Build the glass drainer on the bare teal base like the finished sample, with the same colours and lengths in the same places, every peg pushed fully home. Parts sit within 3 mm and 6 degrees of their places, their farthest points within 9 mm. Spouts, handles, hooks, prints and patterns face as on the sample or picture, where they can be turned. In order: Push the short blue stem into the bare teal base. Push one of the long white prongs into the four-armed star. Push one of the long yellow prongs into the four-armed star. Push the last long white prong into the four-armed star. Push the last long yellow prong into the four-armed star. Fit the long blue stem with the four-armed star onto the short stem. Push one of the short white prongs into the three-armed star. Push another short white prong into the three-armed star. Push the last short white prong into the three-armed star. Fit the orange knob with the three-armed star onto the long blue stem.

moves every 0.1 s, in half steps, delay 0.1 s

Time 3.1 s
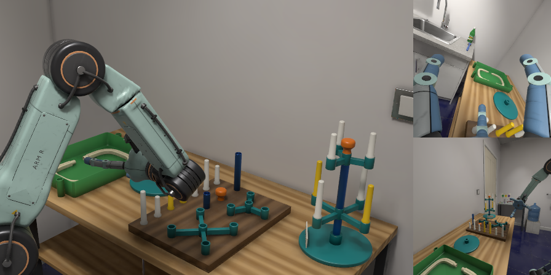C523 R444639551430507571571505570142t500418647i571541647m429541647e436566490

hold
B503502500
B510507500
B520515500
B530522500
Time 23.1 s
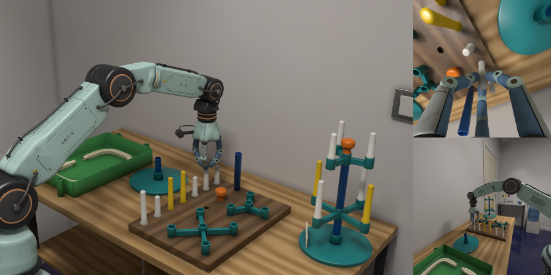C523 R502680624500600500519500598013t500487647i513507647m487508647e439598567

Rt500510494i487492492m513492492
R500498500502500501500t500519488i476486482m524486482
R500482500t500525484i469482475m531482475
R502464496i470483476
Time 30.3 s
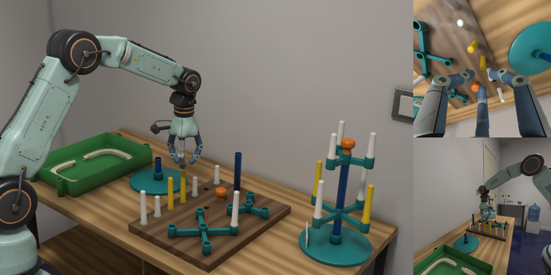C523 R484669602499600500513500599032t500476647i521512646m479512647e422574551

R500502500
hold
hold
R500520500t500505500i496498500m505497500
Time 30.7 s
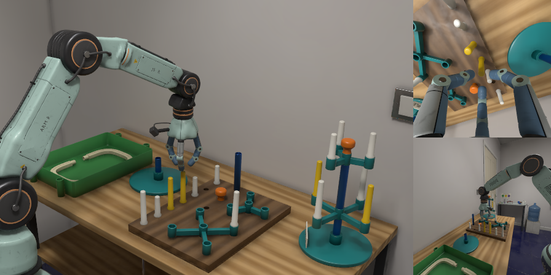C523 R484670602499600501513500599032t500476647i521512646m479512647e422574551

R500540500501498498500
R500544500t500505500i496498500
R500538500t500505500i496498500m505497500
R500528500t500505500i496498500m505497500
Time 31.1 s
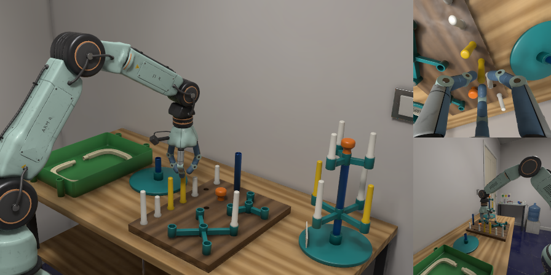C523 R484678602500600501512499599021t500482647i516510647m484509647e424576553

R500516500t500505500i496497500m505497500
R500508500t500505500i496497500m505497500
Rt500505500i496497500m505497500
Rt500505498i493496497m507496496
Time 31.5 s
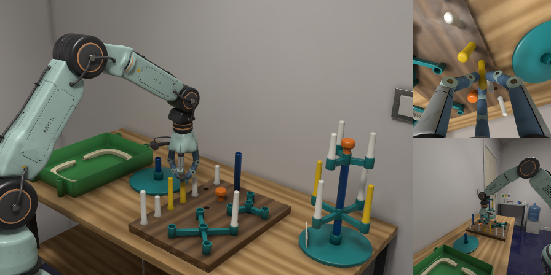C523 R484680602500600501512499599012t500487647i513508647m488507648e424576554

Rt500514491i481489487m519489486
R500498500t500523484i471484476m529483475
R500480500t500524483i469483474m531482473
R501460498498502499500t500523485i470483476m530483475
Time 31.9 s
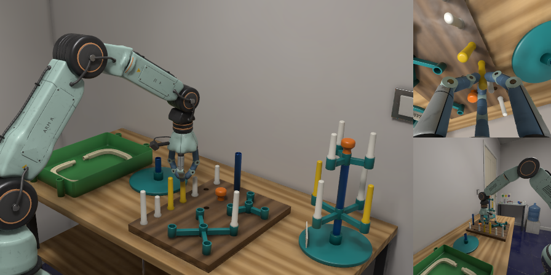C523 R484679602500600501512499599009t500488645i512507646m490506646e424576553

R502444488
R507436472500502500500
R515440444
R522450419502502501500
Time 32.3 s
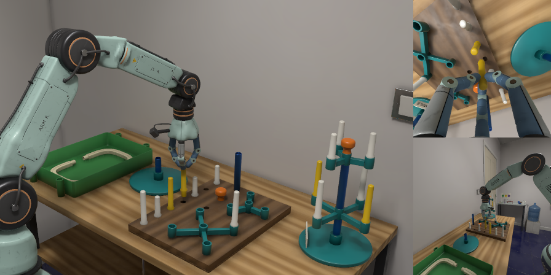C523 R486666596500600501513499599008t500488645i512507646m490506646e420571548

R525460402502504501500
R524472399500504500500
R526480395500504500500
R528488396500504500500
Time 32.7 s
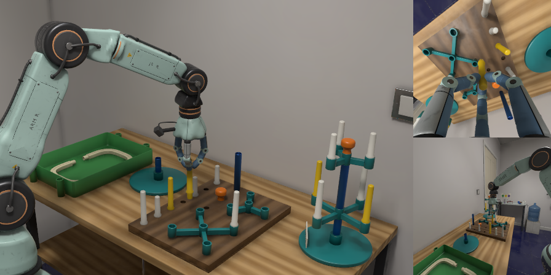C523 R491659574500600503516497599008t500488645i512507646m490506646e417566538

R528494395499504502500
R526498395499504502500
R526502395500504500500
R527506398
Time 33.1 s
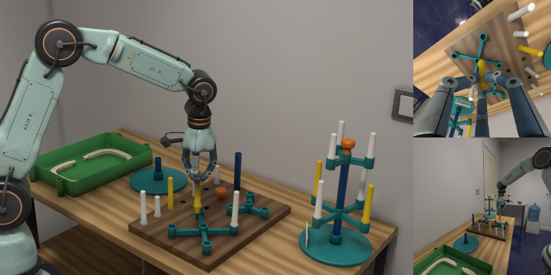C523 R497658551499600504519497598008t500488645i512507646m490506646e418564532

R525514404500502500500
R522522419500504500500
R514526446
R506526476
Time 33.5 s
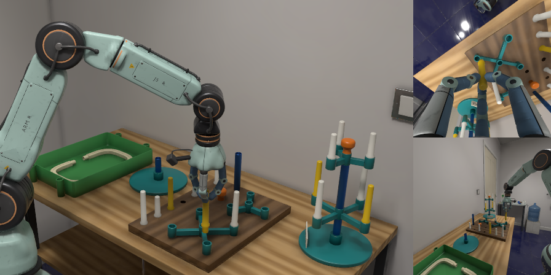C523 R501662534499600504521496598008t500488645i512507646m490506646e422565528

R502518492
R501506498498500499500
hold
hold
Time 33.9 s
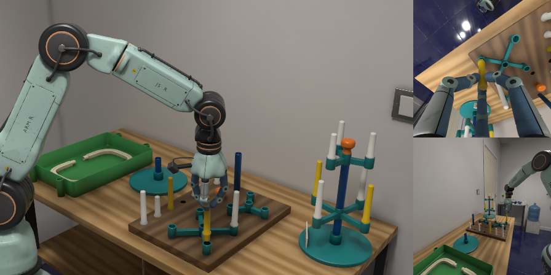C523 R502665533500600504521497598008t500488645i512507646m490506646e423565528

R500502500
R500506500503500499500t500522486i470483475m530484475
R501508498504500500500
R501510498506500501500
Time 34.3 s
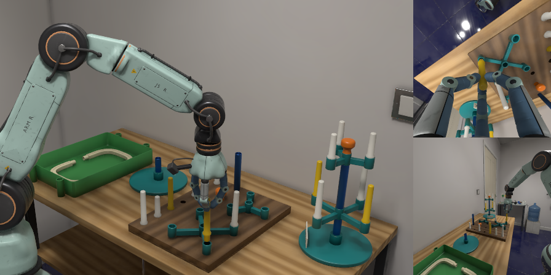C523 R502666533500600505521495598008t500488645i512507646m490506646e423565527

R500512500504500500500
R500512500
R498512499
R498512499
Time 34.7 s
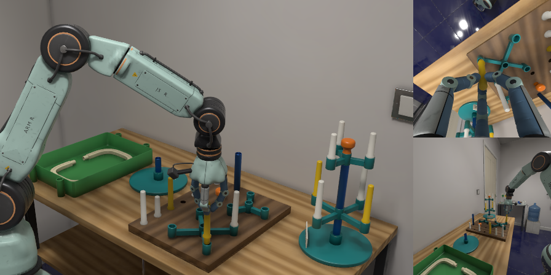C523 R502668532500600507521493598008t500488645i512507646m490506646e424566527

R500510500
R500510500
R498514499
R498514499
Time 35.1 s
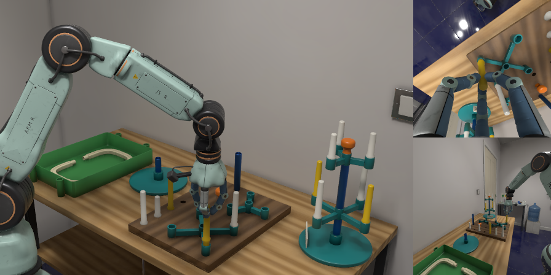C523 R502670532500600507521493598008t500489645i512507646m490506646e425566527

R497516501
R497518501
R500518500
R500518500
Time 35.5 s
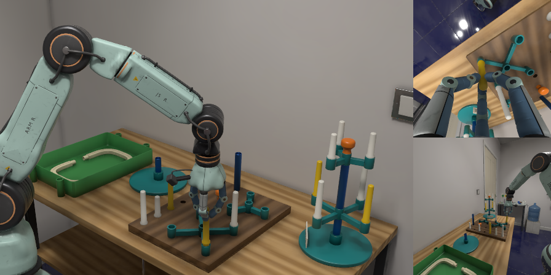C523 R501672532500600507521493598008t500489645i512507646m490506646e426566527

R500518500
R500518500
R500520500
R499524502m531485476
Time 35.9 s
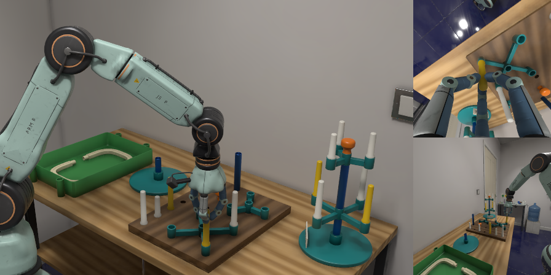C523 R501674532500600507521493598008t500489645i512507645m490506646e426567527

R499528502t500522486i471483477m529483476
R502502501500500500500
R500500500
hold
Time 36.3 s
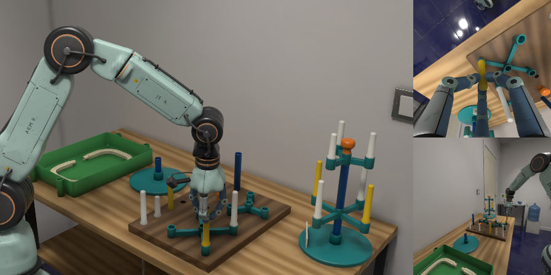C523 R502673532501600507521493598008t500489645i512507645m490506646e426567527

hold
hold
hold
R499502502501500503500t500520488i474485481m526485480
Rt500509496i488493494m512493493
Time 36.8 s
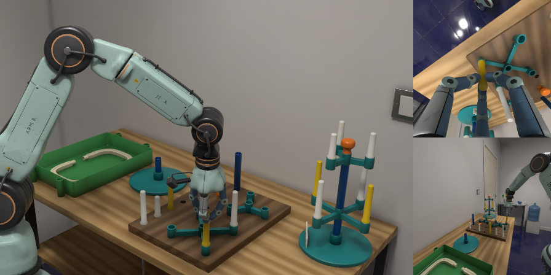C523 R501673532500600507521493597008t500489645i512507645m490506646e426567527

R500500500t500499500i501500500m499500500
R500496500t500497500i502501500m498501500
R500482500t500496500i504502500m497502500
R499466502t500491500i507504500m491505500
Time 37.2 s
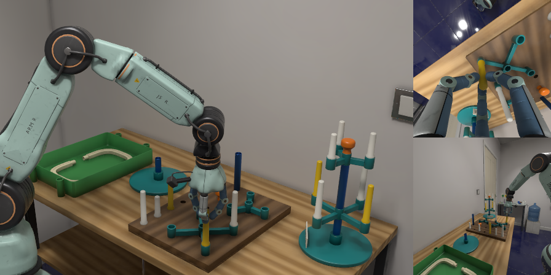C523 R501672532499600508521493597015t500485645i515509646m488507646e426566527

R491460509498500499500t500491501i508505500m491505500
R479464518i505503501
R457472536m497502501
R439480553497498501500
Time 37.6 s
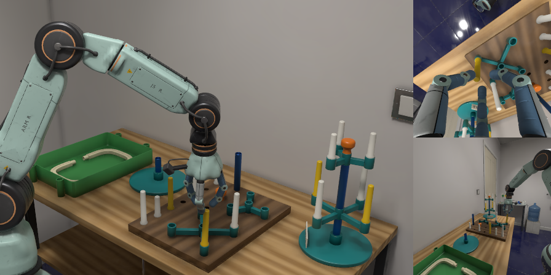C523 R496664536500600507521493598032t500477646i521512647m479512646e418563528

R426486564
R420490570497498501500
R418496569497498501500
R421500568496498503500
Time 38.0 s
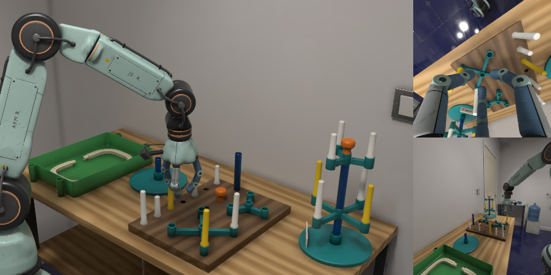C523 R480662551500600504519496598032t500477646i521512647m479512647e404559530

R421504568496498503500
R422510567
R427516562499498502500
R438520555499498502500
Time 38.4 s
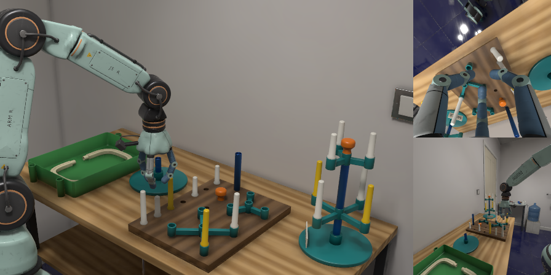C523 R463664565500600501518499598032t500477646i521512647m479512647e396558529

R460526535499498502500
R481526517
R493516505
R500506500
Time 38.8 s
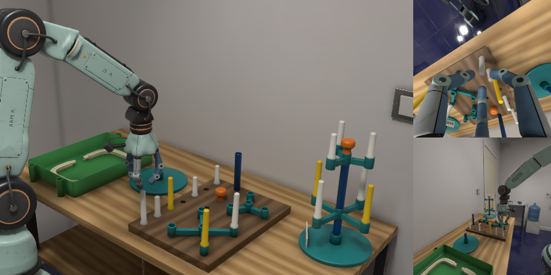C523 R457669570499600500517500599032t500477646i521512647m479512647e397558530

hold
hold
R500520500t500504501i495497500m505497500
R499540502501500498500
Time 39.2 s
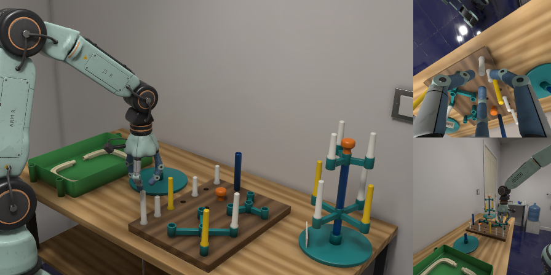C523 R457671570499600501517500599031t500477647i521512647m480512647e397558531

R499546502t500505500i495497500m505497500
R500538500t500506500i495497500m505497500
R500528500t500506500i495497500m505497500
R500518500t500506500i495497500m505497500
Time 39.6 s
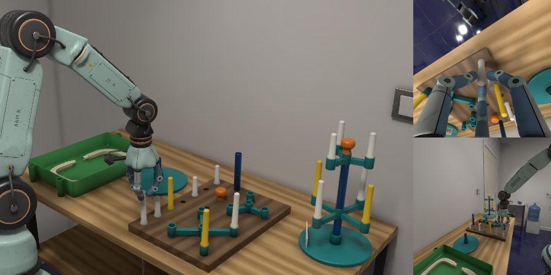C523 R457679570500600501517499599017t500484647i514508647m486508647e401560534

Rt500506499i495497499m506497499
Rt500502499i498499499m502499499
Rt500511494i486492491m514492491
Rt500520488i475486482m525485481
R500498500t500526483i469482474m532481473
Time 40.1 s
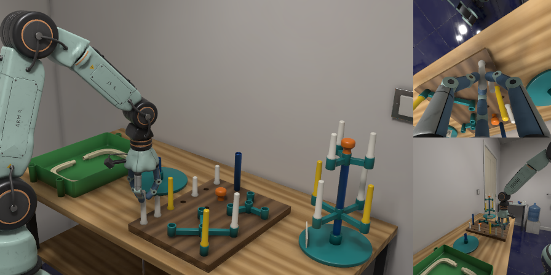C523 R457680570500600501517499599010t500487646i512507646m489507647e402560534

R500484500m531482474
R500468500
R502450496t500524485i470483476
R510440490498500499500
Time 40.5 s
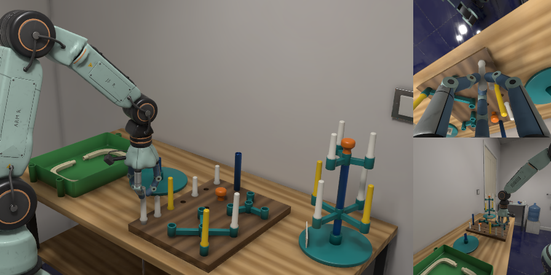C523 R457675570500600501517499599009t500489646i511506646m489507646e398559531

R527442476
R545448461499500497500
R559464448
R563480444499500497500
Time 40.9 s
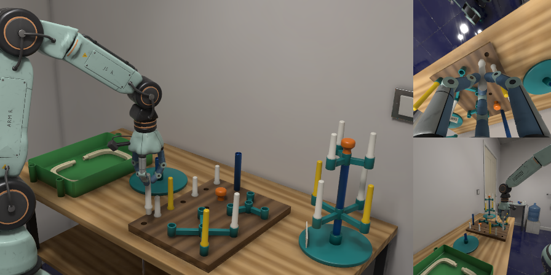C523 R464663564501600501517499599009t500489646i511507646m489507646e396558529

R558496450499500497500
R547508460
R531516474499500497500
R513518489
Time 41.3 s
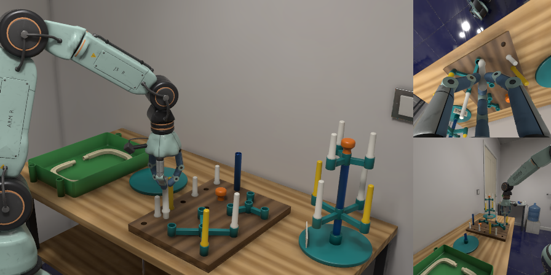C523 R476663554502600501517499598009t500489646i511507646m489507646e402559530

R504512497
hold
hold
hold
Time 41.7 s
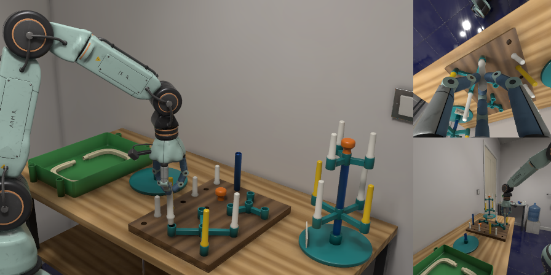C523 R477665553503600501517499599009t500489646i511507646m489507646e402559530

R500502500
R501506503503500499500
R501510503504500497500
R501512503
R499512502
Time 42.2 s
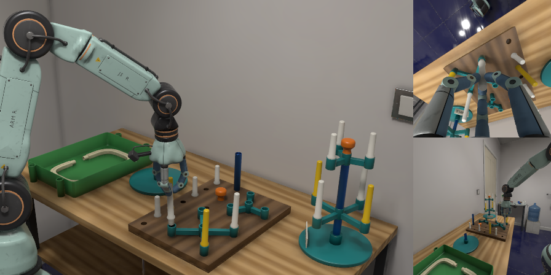C523 R477667553504600502517497598009t500489646i511507646m489507646e403559530

R499512502
R500510500
R498510499
R497512501
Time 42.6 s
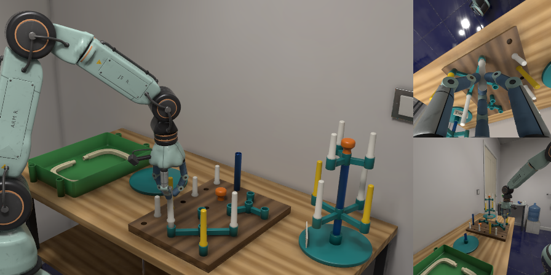C523 R477669554504600502517497598009t500489646i511507646m489507646e404559530

R497512501
R497514501
R499516502
R499518502
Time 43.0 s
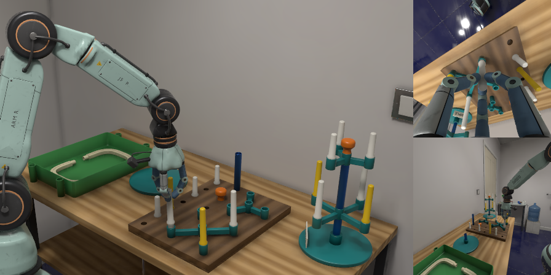C523 R476671554505600502517497598009t500489646i511507646m489507646e404560531

R498518499
R498518499
R500518500
R500518500i469484476m530481475
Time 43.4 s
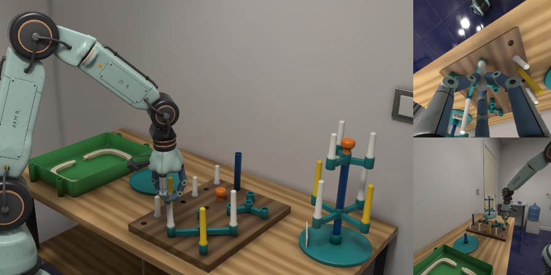C523 R476673554505600502517497598009t500489646i511507646m489507646e405560531

R500518500
R498524499i470483476m530482475
R498528499
R502500501500500500500
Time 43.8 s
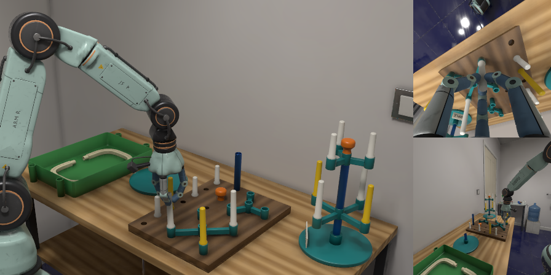C523 R476674554505600503517496598008t500489645i511507645m489507646e406560531

R500500500499500502500
hold
hold
hold
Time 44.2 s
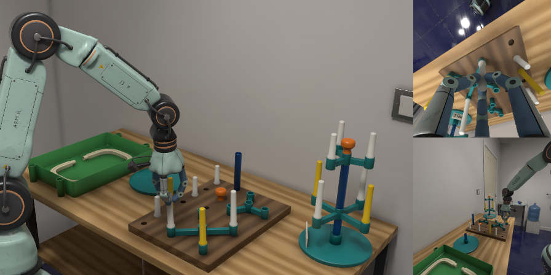C523 R476673554505600502517497599009t500489646i511507645m489507646e405560531

hold
R498502499t500521488i474485481m527484480
R498500499t500509495i488493493m512493493
Rt500499500i501500500m499500500
R500496500t500497500i502501500m498501500
R500482500t500496500i504502500m497502500
R502468501t500490500i508505500m492505500
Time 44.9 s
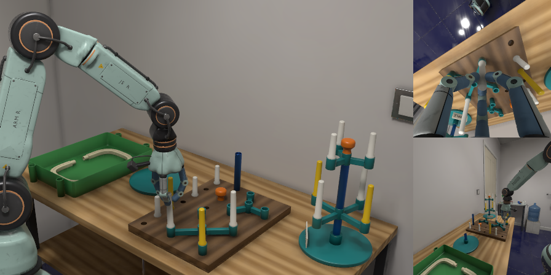C523 R476672554505600502517497599015t500485646i513508646m486508646e405560531

R501456507499500502500m492505499
R501452519m494503500
R499458543501500503500
R497466567501498503500i501500501
